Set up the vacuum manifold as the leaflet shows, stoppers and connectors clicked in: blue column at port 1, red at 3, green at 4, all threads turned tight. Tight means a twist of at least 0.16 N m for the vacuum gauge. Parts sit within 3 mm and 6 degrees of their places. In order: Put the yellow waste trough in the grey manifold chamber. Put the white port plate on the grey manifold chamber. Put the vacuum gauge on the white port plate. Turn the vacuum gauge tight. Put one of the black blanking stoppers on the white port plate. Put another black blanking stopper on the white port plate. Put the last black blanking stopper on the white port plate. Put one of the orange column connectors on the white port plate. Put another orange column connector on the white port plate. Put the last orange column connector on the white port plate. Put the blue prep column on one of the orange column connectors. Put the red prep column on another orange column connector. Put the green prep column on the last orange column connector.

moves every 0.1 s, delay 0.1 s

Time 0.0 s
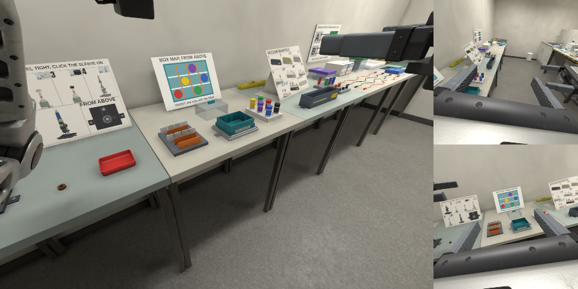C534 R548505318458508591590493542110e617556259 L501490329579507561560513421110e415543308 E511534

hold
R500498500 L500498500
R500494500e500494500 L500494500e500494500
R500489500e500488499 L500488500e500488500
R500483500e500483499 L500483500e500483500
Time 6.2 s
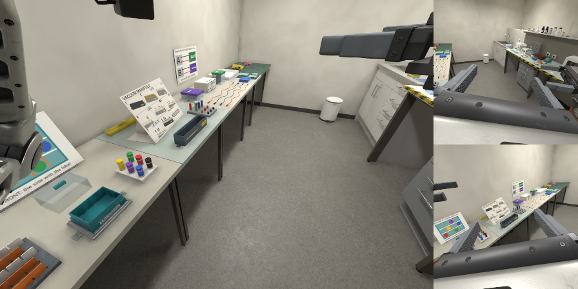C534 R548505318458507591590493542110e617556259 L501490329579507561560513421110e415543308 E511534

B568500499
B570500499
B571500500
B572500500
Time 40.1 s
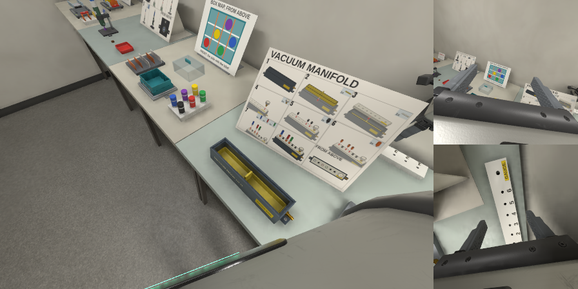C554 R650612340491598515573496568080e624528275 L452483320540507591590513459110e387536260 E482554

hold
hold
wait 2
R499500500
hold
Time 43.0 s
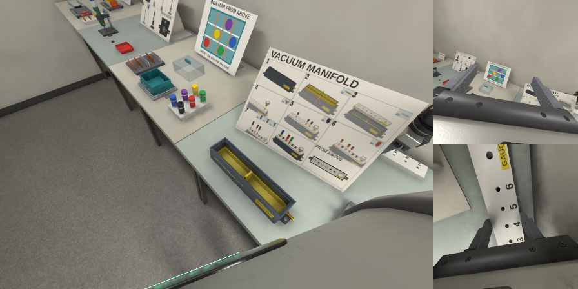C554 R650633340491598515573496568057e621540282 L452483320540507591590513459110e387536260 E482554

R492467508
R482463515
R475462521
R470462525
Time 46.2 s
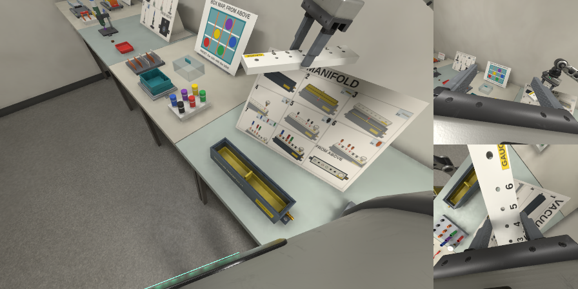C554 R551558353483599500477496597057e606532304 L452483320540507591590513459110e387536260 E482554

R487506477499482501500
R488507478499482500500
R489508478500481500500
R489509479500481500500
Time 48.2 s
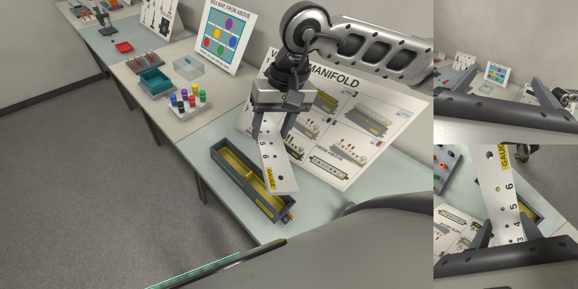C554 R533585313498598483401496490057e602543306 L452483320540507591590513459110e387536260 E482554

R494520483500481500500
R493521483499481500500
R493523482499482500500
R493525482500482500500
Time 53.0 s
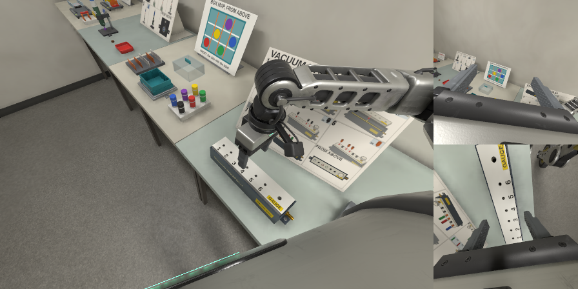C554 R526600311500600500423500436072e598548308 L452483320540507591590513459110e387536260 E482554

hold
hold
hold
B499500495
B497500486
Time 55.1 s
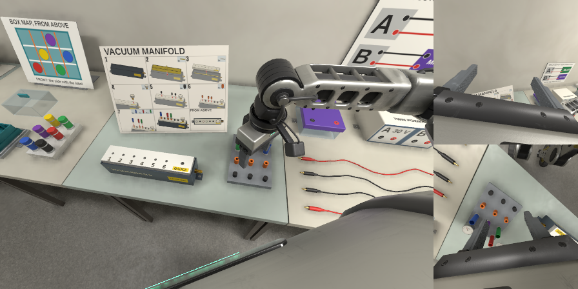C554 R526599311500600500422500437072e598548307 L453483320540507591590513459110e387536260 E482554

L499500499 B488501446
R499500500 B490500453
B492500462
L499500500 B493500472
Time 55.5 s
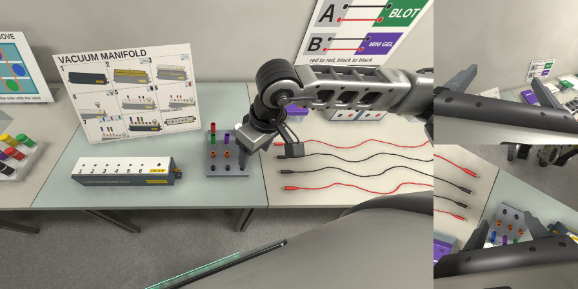C554 R526599311500600500422500437072e597548309 L453483320540507591590513459110e387536259 E482554

R499500500500499500500 B496500482
R499500500 B498500492
hold
L499500500
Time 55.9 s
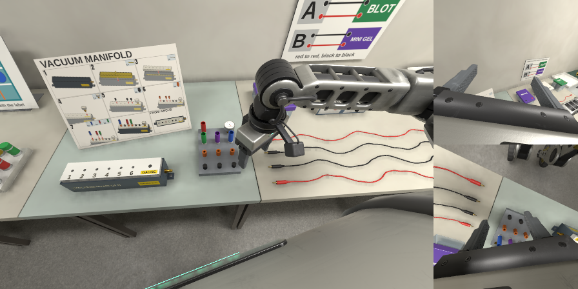C554 R526599311500600500423500436072e598548307 L453483320540507591590513459110e387536260 E482554

hold
L500500500
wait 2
R498498508
R495497519500501500495
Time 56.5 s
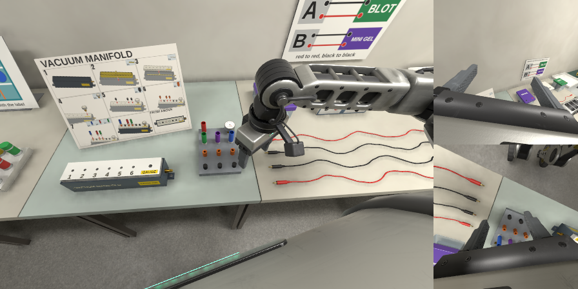C554 R526599311500600500423500436072e598548308 L452483320540507591590513459110e387536260 E482554

R492503532
R489511542500502500493
R487515548500503500500
R487515551501503500493
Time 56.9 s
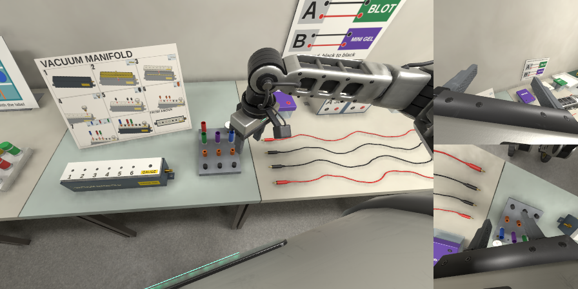C554 R523601324500600499422500438060e594549311 L452483320540507591590513459110e387536260 E482554

R487515552501503500500
R487516551501503500500
R487518548501502500500
R489519542501502500500
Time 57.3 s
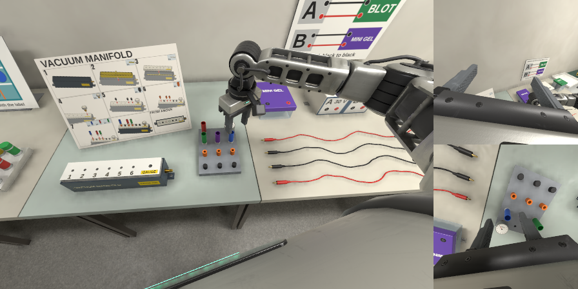C554 R517609348500600499419500442053e579552317 L452483320540507591590513459110e387536260 E482554

R493519529
R496518515
R498511505
R500504501
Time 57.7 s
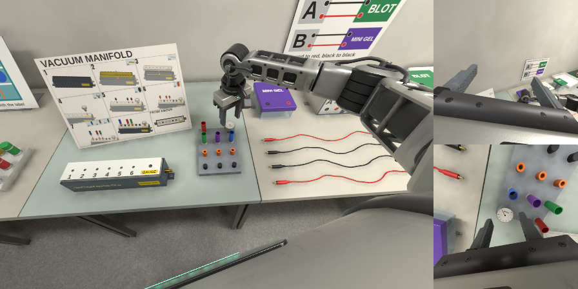C554 R514616359500600500418500443053e573554318 L452483320540507591590513459110e387536260 E482554

hold
R500500500
R500501500
R501508500
R502515500500500500496
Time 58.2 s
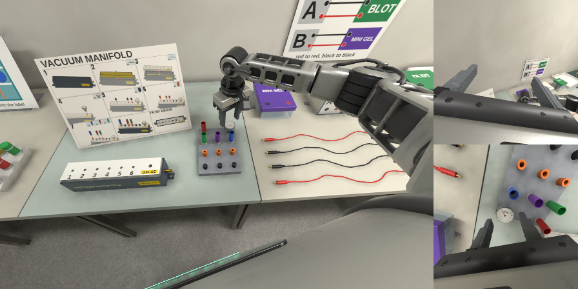C554 R514617359500600500418500443053e573554318 L452483320540507591590513459110e387536260 E482554

R501518499
R500516500
R500510500
hold
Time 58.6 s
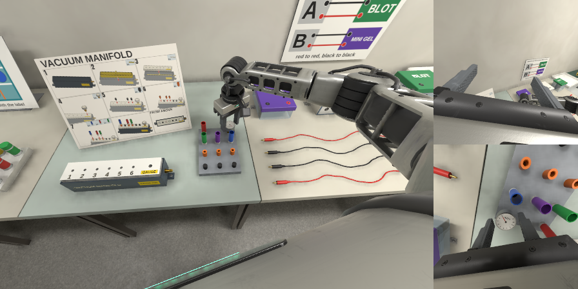C554 R515624359500600500418500443049e572557317 L452483320540507591590513459110e387536260 E482554

hold
R500500500500500500486
hold
hold
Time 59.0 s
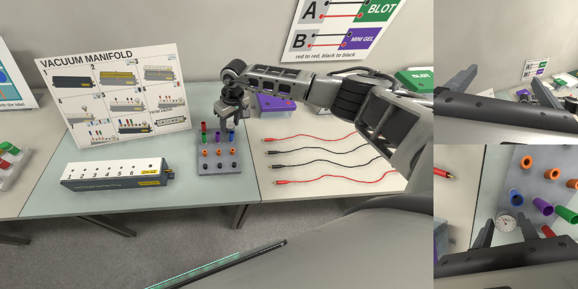C554 R515625359500600500418500443038e572557317 L452483320540507591590513459110e387536260 E482554

hold
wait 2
R500488500
R498477500
R489468497
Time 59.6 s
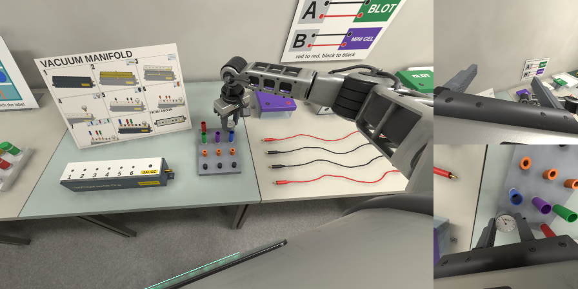C554 R514620359500600500418500443039e573555318 L452483320540507591590513459110e387536260 E482554

R478465494
R468463489500498500500
R462466484500495500500
R458473479500493500500
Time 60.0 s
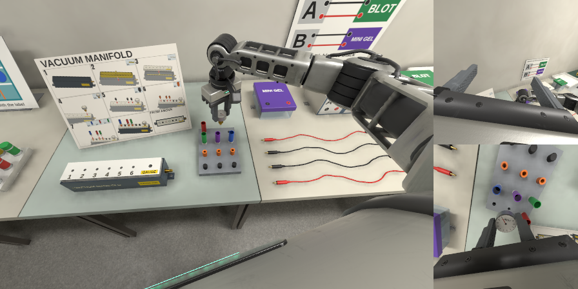C554 R502605355500600500420500440039e566550321 L452483320540507591590513459110e387536260 E482554

R457480474499492500500
R457489469499494500500
R457495466500497500500
R458500464500501500500
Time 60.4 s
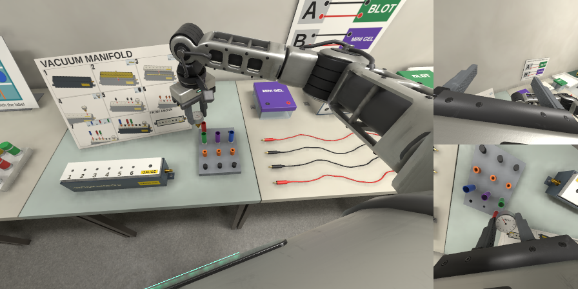C554 R483599342500600500425500434039e552548323 L452483320540507591590513459110e387536260 E482554

R459503464500504501500
R460505463500506501500e465510492
R460506462500507500500
R461507463500506500500
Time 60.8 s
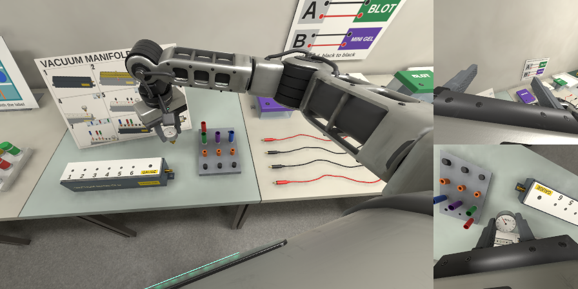C554 R465601326500600500420500440039e536552320 L452483320540507591590513459110e387536260 E482554

R464507466500504501500
R473507475500502501500
R483506484500501500500
R492504492
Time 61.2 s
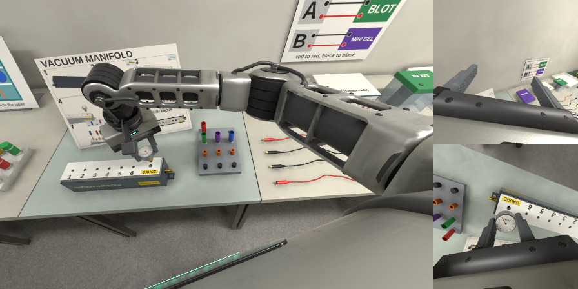C554 R453604314500600500418500443039e525553315 L452483320540507591590513459110e387536260 E482554

hold
hold
hold
hold
R502501500
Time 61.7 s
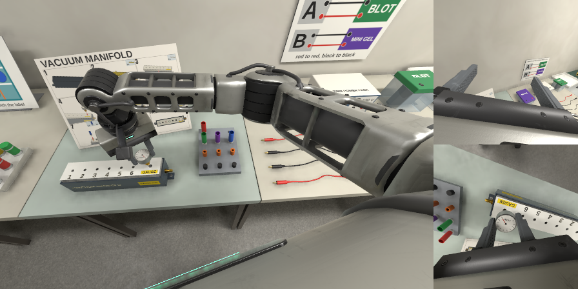C554 R452605314500600500418500443039e524553315 L452483320540507591590513459110e387536260 E482554

R503503500
R502505501
R500506501
R500506500
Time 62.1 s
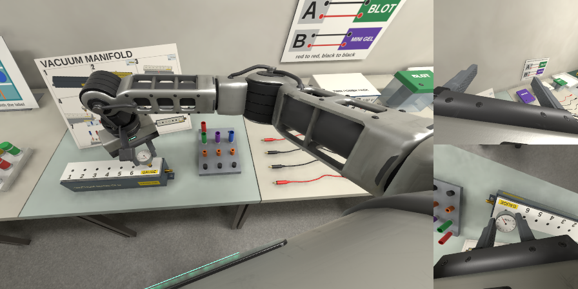C554 R453607314500600500418500443039e525554315 L452483320540507591590513459110e387536260 E482554

R500506499
R500506500
R500506500
R500504500
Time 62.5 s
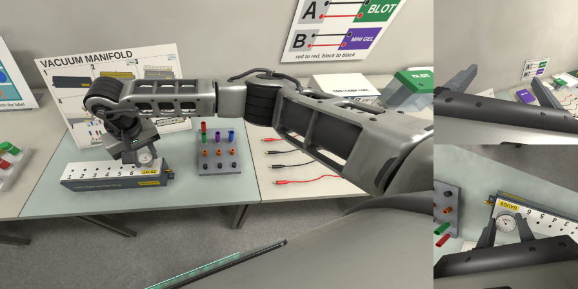C554 R453609314500600500418500443039e525555314 L452483320540507591590513459110e387536260 E482554

hold
hold
R500501500500521500500
R500501500500543500500e500509496
R500501500500551500500
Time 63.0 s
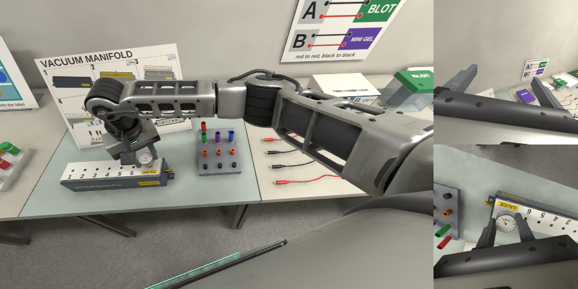C554 R453609314500600500408500462039e525557314 L452483320540507591590513459110e387536260 E482554

R500501500500552501500
R500501500500552501500e500512494
R500501500500552500500
R500501500500551501500
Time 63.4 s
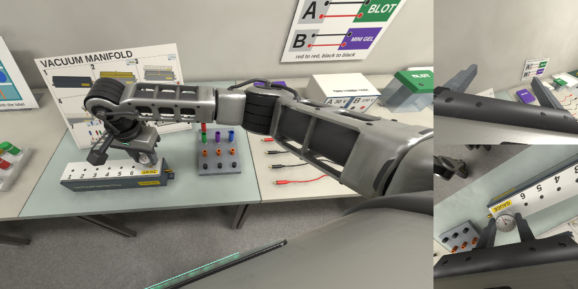C554 R453609314500600500404500527039e525560312 L452483320540507591590513459110e387536260 E482554

R500501500500551501500
R500501500500551500500e499512492
R501501500500552500500
R501501500500552500500e500505497
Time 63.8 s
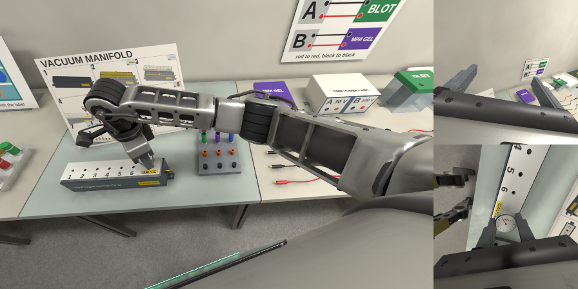C554 R453609314500600500450500586039e524564309 L452483320540507591590513459110e387536260 E482554

R501501500500551500500
R501501500500551501500e501500501
R501500499500551500500
R501500499500551500500e501499501
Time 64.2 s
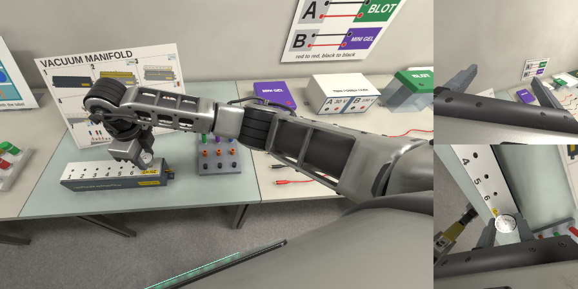C554 R453609314500600500524500597039e524566308 L452483320540507591590513459110e387536260 E482554

R501500499499551500500
R501500500499551500500e501499501
R500500500500551500500e501499501
R500500499500551500500e501499501
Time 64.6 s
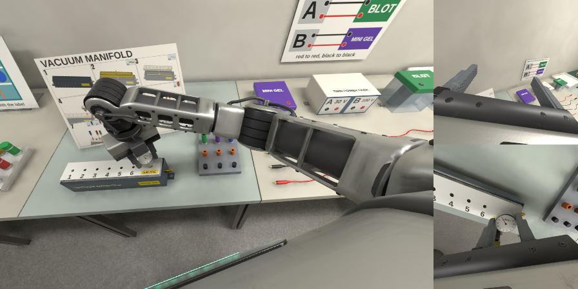C554 R453609314500600500589500545039e524566308 L452483320540507591590513459110e387536260 E482554

R500500499500552500500e501501499
R500500499500551500500e501499500
R500500500500551501500
R500500500500551501500e501500501
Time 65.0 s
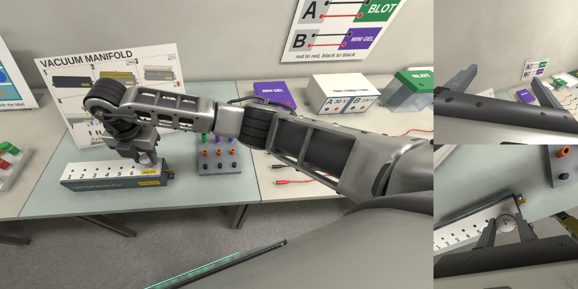C554 R453609314500600500598500480039e524566308 L452483320540507591590513459110e387536260 E482554

R500500500500551501500
R500500500500551501500
R500500500500548500500
R500500500500530500500
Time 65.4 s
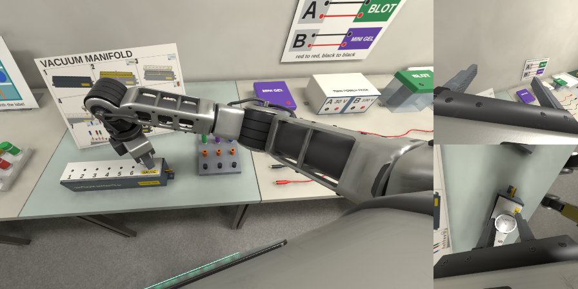C554 R453609314500600500549500413039e523568306 L452483320540507591590513459110e387536260 E482554

R500500500500511501500
hold
R500500500500500500500
hold
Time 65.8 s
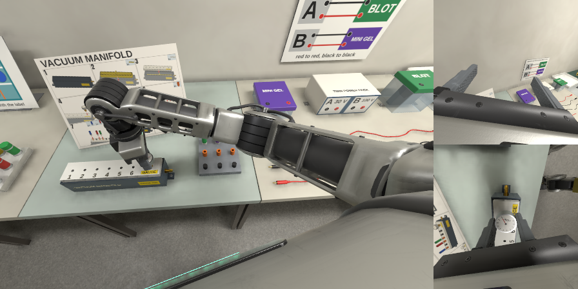C554 R453609314500600500532500405039e523569306 L452483320540507591590513459110e387536260 E482554

hold
R500500500500497500510
R500500500500491500509
R500500500500473500500
R500500500500455500500
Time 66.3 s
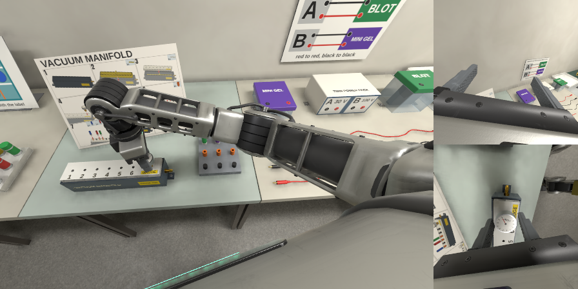C554 R453609314500600500543500410048e523568307 L452483320540507591590513459110e387536260 E482554

R500500500500447500500
R500500500500446500500
R500500500500445500500
R500500500500445500500
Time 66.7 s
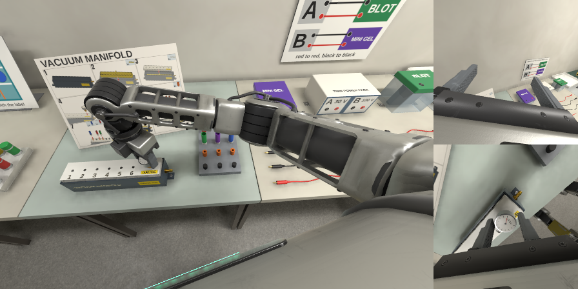C554 R453609314500600500590500457048e524564310 L452483320540507591590513459110e387536260 E482554

R500500500500446500500
R500500500500446500500
R500500500500445500500
R500500500500445500500e501493503
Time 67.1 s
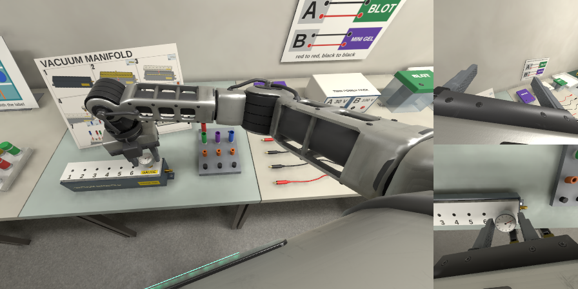C554 R453610314500600500593500536048e525559313 L452483320540507591590513459110e387536260 E482554

R500500500500445500500
R500500500500445500500
R500500500500446500500
R500500500500446500500
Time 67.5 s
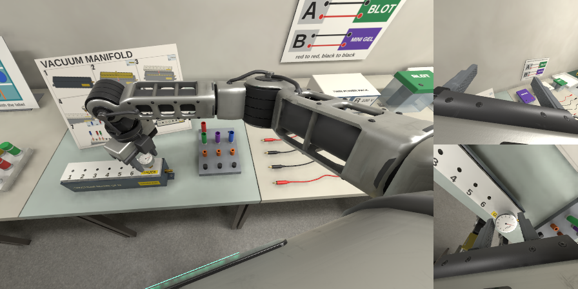C554 R453610314500600500527500596048e525554315 L452483320540507591590513459110e387536260 E482554

R500500500500445500500
R500499500500445500500
R500499500500445500500
R500500500500445500500
